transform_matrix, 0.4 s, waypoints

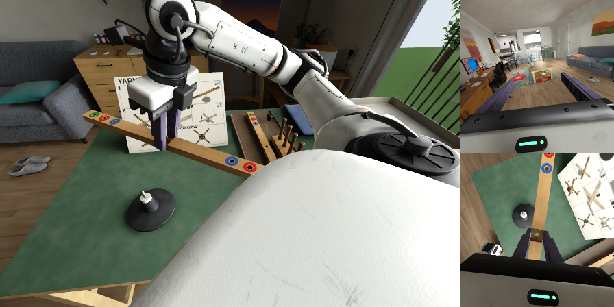R 430 -251 265, 30 5 -95, 17 -99 0, 32. L 2 657 388, 90 42 -7, 42 -91 0, 128. Base. Head -55 44. Camera 117 -67 538, 41 -59 -69, -82 -57 0
right matrix: 0.938 0.171 0.303 0.430 0.162 -0.985 0.052 -0.251 0.308 0.000 -0.952 0.265; gripper: 0.032
left matrix: 0.066 0.425 0.903 0.002 0.027 -0.905 0.424 0.657 0.997 -0.004 -0.072 0.388; gripper: 0.128
base: 0.000 0.000 0.000
head: -0.960 0.767

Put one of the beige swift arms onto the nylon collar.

right matrix: 0.777 0.575 0.255 0.481 0.545 -0.818 0.183 -0.186 0.314 -0.003 -0.949 0.210; gripper: 0.000
left matrix: 0.066 0.425 0.903 0.001 0.027 -0.905 0.424 0.657 0.997 -0.003 -0.071 0.388
head: -0.958 0.767
